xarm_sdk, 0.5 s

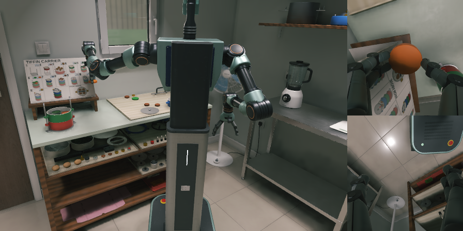R 161 -266 794, 0 0 -100, 0 100 0, 126, tips 0 -75 146, 12 74 147, -12 74 147. L 483 645 1039, 3 1 -100, -97 -25 -3, 52, tips 0 36 145, 12 -34 146, -12 -32 146. Base. Camera -1195 104 1465, 93 -3 -38, -2 -100 3
right.set_servo_cartesian([160.9, -266.4, 794.3, -179.9, -0.1, -180.0])
right.set_gripper_position(850)
right.move_thumb(0.0, -74.9, 145.6)
right.move_index(11.5, 73.7, 146.7)
right.move_middle(-11.5, 73.7, 146.7)
left.set_servo_cartesian([482.6, 645.5, 1039.5, -178.4, 0.2, -75.6])
left.set_gripper_position(350)
left.move_thumb(0.0, 36.1, 145.1)
left.move_index(11.5, -33.7, 146.4)
left.move_middle(-11.5, -32.2, 146.2)
base.move(0.0, 0.0, 0.0)

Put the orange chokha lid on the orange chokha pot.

right.set_servo_cartesian([161.2, -266.7, 794.1, -180.0, -0.1, -180.0])
right.move_index(11.5, 73.6, 146.8)
right.move_middle(-11.5, 73.6, 146.8)
left.set_servo_cartesian([482.9, 644.6, 1039.6, -178.4, 0.3, -75.6])
left.set_gripper_position(250)
left.move_thumb(0.0, 22.5, 142.6)
left.move_index(11.5, -23.0, 144.4)
left.move_middle(-11.5, -22.7, 144.3)
base.move(-46.3, -7.6, 14.1)
